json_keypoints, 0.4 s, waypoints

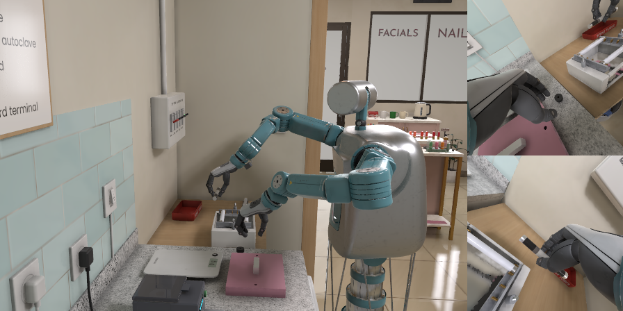R 584 -89 1017, 10 1 -99, 99 6 10, 9, tips 15 40 124, 21 64 125, 3 64 125. L 426 255 999, -3 -29 -96, -100 9 0, 32, tips 15 -24 124, 21 -70 125, 4 -70 126. Base. Camera 369 1535 1508, 9 -98 -20, -100 -10 1
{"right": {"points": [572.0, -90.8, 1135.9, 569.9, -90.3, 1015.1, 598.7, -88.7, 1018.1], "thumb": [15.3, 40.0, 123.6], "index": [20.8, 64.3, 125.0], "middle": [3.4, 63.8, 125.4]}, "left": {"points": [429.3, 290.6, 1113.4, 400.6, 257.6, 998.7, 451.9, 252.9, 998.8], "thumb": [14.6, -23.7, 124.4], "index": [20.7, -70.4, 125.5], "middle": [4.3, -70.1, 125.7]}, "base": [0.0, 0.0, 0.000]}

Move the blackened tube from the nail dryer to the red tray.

{"right": {"points": [651.5, -194.8, 1133.3, 668.7, -194.5, 1014.1, 688.2, -194.4, 1018.6], "thumb": [17.5, 59.6, 115.1], "index": [20.3, 49.9, 120.3], "middle": [4.4, 56.1, 122.3]}, "left": {"points": [409.2, 382.5, 1106.9, 383.0, 380.7, 987.0, 434.7, 381.7, 986.8], "thumb": [14.8, -23.6, 124.4], "index": [20.6, -70.5, 125.5], "middle": [4.3, -70.2, 125.6]}, "base": [-0.2, -0.1, 0.000]}
